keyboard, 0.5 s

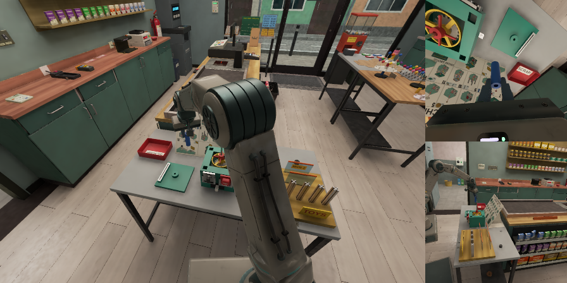R -119 493 610, -12 94 33, -94 0 -33, 19. Base. Head -1 41. Camera 735, 0 66 75, 100 0 0

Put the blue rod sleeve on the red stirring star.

> d98 r68 s19 e10 x19
